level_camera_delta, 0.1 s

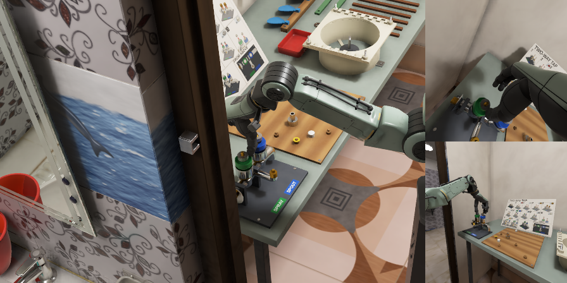R -70 1201 1254, 0 100 0, -84 0 54, 61, tips 18 15 149, 31 96 150, 8 96 150, -13 48 80. Camera 1347, -7 68 73, 99 10 0

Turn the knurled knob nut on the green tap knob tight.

R492499480500500500498t502502500i501500500r500500500
